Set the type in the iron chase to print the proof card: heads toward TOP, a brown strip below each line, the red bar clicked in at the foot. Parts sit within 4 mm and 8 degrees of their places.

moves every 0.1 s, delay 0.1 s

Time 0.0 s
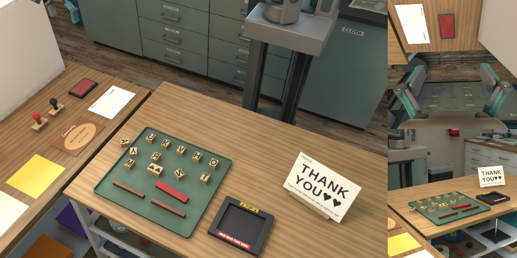C548 R381672550500600500412500548096e405621556

hold
R503502495
R507504487
R514510472500499500500
R522515456500498500500
R529521442500495500500
R533525434500491500500
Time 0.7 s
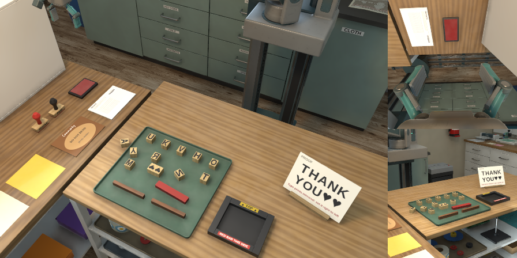C548 R385675543500600500412500547096e408623549

R535528430500485500500
R536529429500480500500
R536529428500475500500
R536529429500471500500
R536529429499468500500
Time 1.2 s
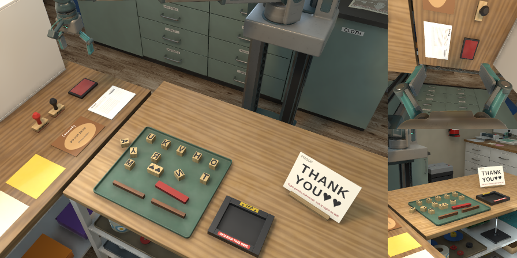C548 R398686514500600500404500527096e421633524

R536528430499466500500
R536528430499464500500
R535528430500463500500
R535527430500462500500
R535527430500462500500
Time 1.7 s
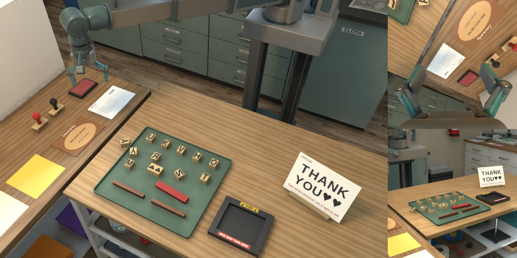C548 R412698485500600500402500479096e434644498

R536526429500463500500
R536525428500464500500
R537524428500467500500
R537522428500470499500
R537520427499474499500
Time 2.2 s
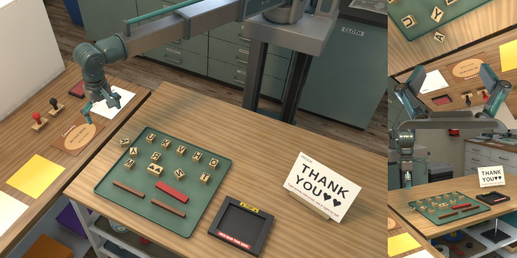C548 R427709455499600501426500432096e446654471

R537518426499478500500
R535516430499484500500
R532512436500489500500
R526508449
R519505462
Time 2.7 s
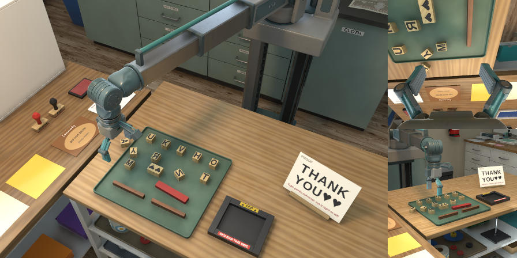C548 R441716426500600500450500414096e458660444

R512503477
hold
hold
hold
R500502499499500500491
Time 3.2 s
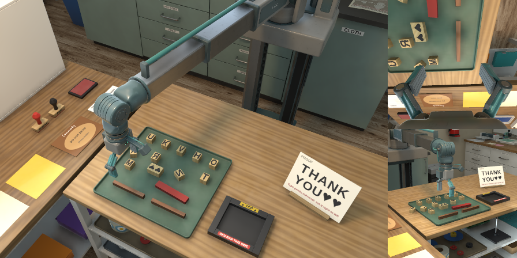C548 R446717415500600500451500413096e462661435

R499509497
R499520494500500500460
R499534490500500500460
R499543487500500500460
R500541488500500500460
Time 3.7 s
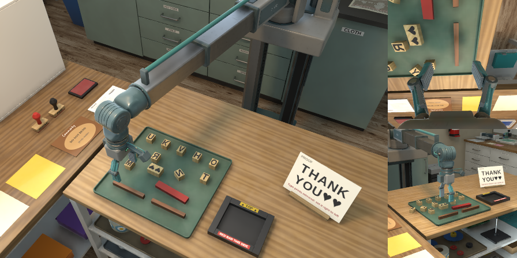C548 R446725413500600500451500413066e461666433

R500533492500499500467
R500520496
hold
R500503500500500500500
hold
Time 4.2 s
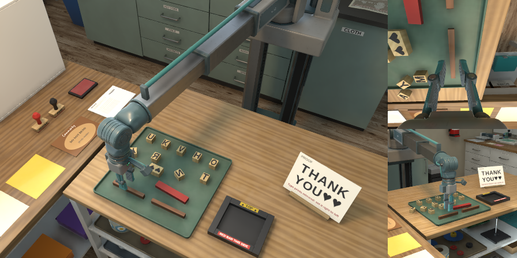C548 R446735411500600500452500412026e461677430

hold
R500508500
R500515500
R500521500
R500520500500500500481
R500514500
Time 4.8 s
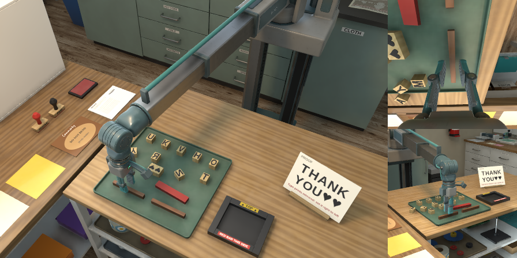C548 R446740411500600500452500412026e461681430

hold
hold
hold
hold
hold
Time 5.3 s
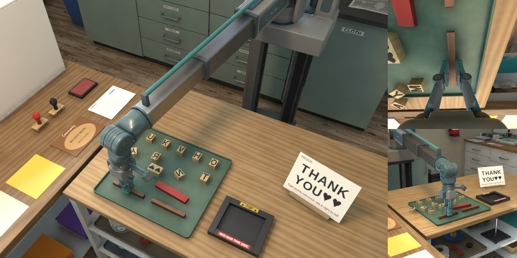C548 R446743411500600500452500412011e461684430

hold
R501498500
R501491500
R505482498
R522475492
R542474486
